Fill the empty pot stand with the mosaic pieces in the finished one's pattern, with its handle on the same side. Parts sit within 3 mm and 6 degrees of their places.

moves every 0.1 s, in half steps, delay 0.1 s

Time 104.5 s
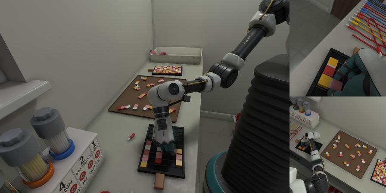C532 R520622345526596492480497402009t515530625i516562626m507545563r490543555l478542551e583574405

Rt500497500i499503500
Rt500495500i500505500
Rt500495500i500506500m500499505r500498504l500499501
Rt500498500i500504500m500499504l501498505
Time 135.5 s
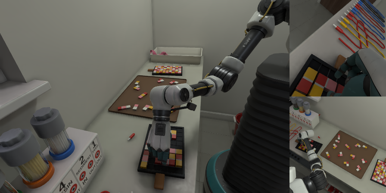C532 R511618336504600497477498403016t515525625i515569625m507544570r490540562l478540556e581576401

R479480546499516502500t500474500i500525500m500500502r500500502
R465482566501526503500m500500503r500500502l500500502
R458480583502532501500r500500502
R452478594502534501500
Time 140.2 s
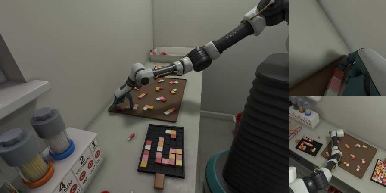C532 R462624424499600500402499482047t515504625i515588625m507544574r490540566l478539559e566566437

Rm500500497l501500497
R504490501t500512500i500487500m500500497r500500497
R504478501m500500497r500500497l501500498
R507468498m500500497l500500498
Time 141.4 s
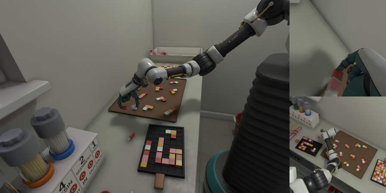C532 R474612406498600500400498495046t515504624i515586626m507544563r490541557l478541552e573573438

R564482403500520500500
R564488403500520500500
R564494403500520500500
R564500403500520500500
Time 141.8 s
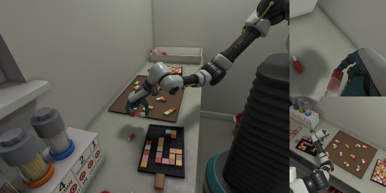C532 R488609384498600500401498511046t515505624i515586626m507545562r490542556l478542551e582581419

R563506405500520500500
R564510403500520500500
R564512403501520498500
R559512412501518498500
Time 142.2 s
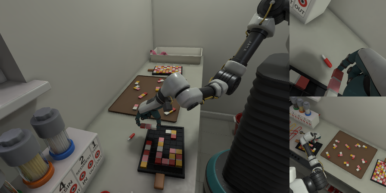C532 R498611367498600500403498524046t514505624i515586626m507545562r490542556l478542551e589583405

R549512428500514500500
R536510449500510500500
R524506466500508500500
R515500482
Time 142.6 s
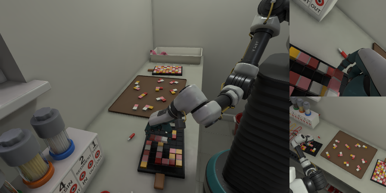C532 R507614354499600501406498533046t514505624i515586626m507545562r490542556l478542551e596582392

R506498494
hold
hold
B500500505
B501500519
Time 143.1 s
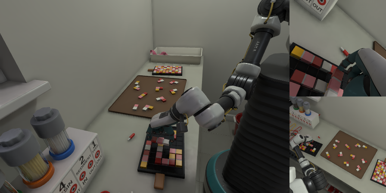C532 R508615352499600501406499534046t514505624i515586626m507545562r490542556l478542551e597581390

B503500537
B504501546
B503501545
B502501532
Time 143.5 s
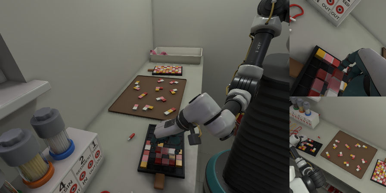C532 R512615337499600501403499525046t514505624i515586626m507545562r490542556l478542551e597581382

B501500514
hold
hold
hold
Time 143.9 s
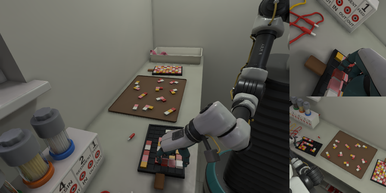C532 R516615328499600501402498519046t514505624i515586626m507545562r490542556l478542551e598581378

hold
hold
hold
hold
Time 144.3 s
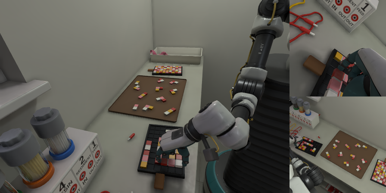C532 R515615328499600501402499519046t514505624i515586626m507545562r490542556l478542551e598581378

R502498501
R504508502
R505516503
R505512503498502499500
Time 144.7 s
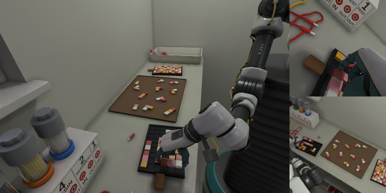C532 R516616328499600501402499519046t514505624i515586626m507545562r490542556l478542551e598581378

hold
R502498501500500500500
hold
hold
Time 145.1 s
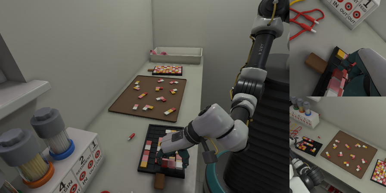C532 R516618328499600500402499520046t514505624i515586626m507545562r490542556l478542551e598582379

R502498496504500502500
R502502492505500503500
R502508492
R502510496502500501500
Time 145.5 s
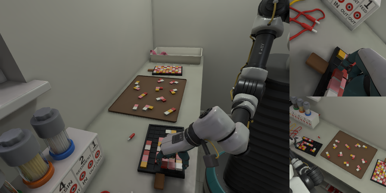C532 R516618327498600503402498520046t514505624i515586626m507545562r490542556l478542551e598581378

R502510501
R502508501
R504506502
R502504501t501509500i501491500r500501500
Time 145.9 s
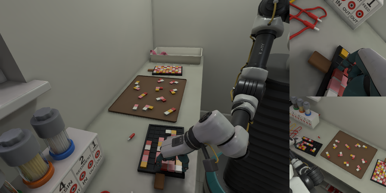C532 R516621327498600503402498520046t514505624i515586626m507545562r490542556l478542551e598581378

Rt500503500i500497500
Rt500499500i500501500r500499500
Rt500497500i500503500r500499500
Rt500496500i500504500
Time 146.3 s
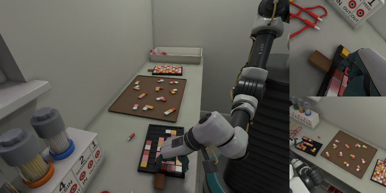C532 R515622327498600503402498520049t515503624i515588626m507545562r490542556l478542551e598581378

hold
R504496500t500499500i500503500m500499503r500499502l500499502
Ri500502500m500498507r500499504l500499503
R504496500i500502500m500498508l501498506
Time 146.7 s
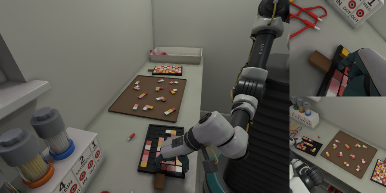C532 R516622327498600503402498520053t514500624i515592626m507544566r490541558l478541553e598581378

R502486501m500499507r500500506l501499504
R502476501m500501505l500500503
R500468504500498500500r500500504l500500502
R498470513500496500500t500505500i500495500m500501502r500500503l501499503
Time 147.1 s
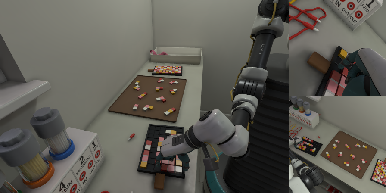C532 R516619327498600503402498519053t514500624i515593626m507543573r490541564l478540557e598581378

R490478529500490500500i500491500l501499502
R483482547500482500500t500505500i500496500
R471482570500474500500t500505500i500496500
R464480587499468502500
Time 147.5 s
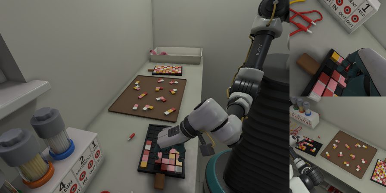C532 R513615334498600503401498511045t515505624i515586626m507544574r490540566l479539559e597583382

R460478596499464502500t501501500i501499500
R459478598500462500500t501506500i501494500m500500499r500500499l500500499
R459480598500462500500t500501500i500498500m499500500r499500500l500500501
R460484596498462499500t500506500i500494500m500500499r500500499l500500499
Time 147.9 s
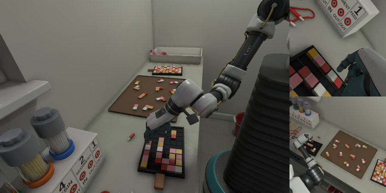C532 R503612356497600502402497482037t515511624i515581626m506544574r490540566l479539559e586587410

R460488596498462499500t500499500i500502500m500500501r500500501l500500501
R460490596498462499500t500499500
R462494597500462500500
R462496597498462499500
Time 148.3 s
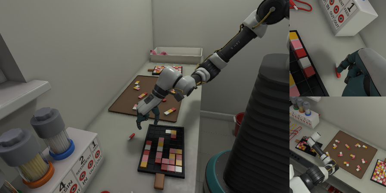C532 R495610373497600501408497460038t515510624i515583626m506544574r490540566l479539560e577581434

R460500596499462497500
R458504595499462497500
R458508595498462499500
R460508596498464499500
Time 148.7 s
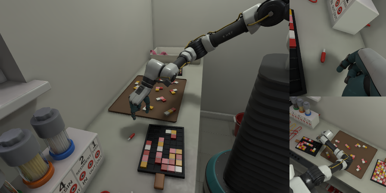C532 R487612392498600500422498437039t515510624i515583626m506544575r490540567l479539560e568559459

R459508594498466499500
R462508588500468500500
R468510576500470500500
R476508564500474500500
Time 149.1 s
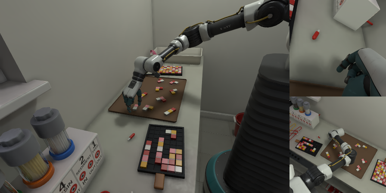C532 R478614410498600499439498421039t515510624i515583626m506544575r490540567l479539560e563543465

R484506544498480499500
R492504529500486500500
R500500513500492500500
hold
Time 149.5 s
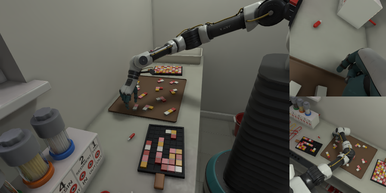C532 R475616419499600498449498414039t515510624i515583626m506544575r490540567l479539560e561545461

R504496500
hold
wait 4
R505494498
hold
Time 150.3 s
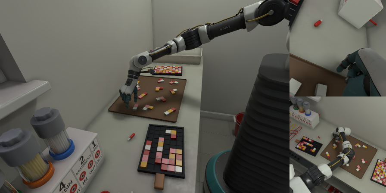C532 R475616419499600498450498413039t515510624i515583626m506544575r490540567l479539560e560546460

hold
hold
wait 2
B499499499
B498498498
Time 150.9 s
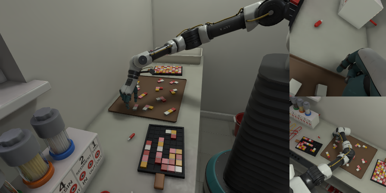C532 R475616419499600498450498413039t515510624i515583626m506544575r490540567l479539560e560545461

B497497497
B496496497
B496495496
B495495495
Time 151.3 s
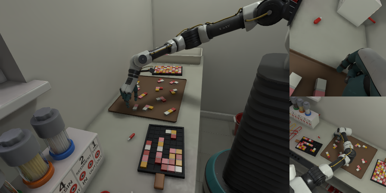C532 R475616423499600498449498414039t515510624i515583626m506544575r490540567l479539560e561545463

B495495495
B494494495
B494494494
B494494494
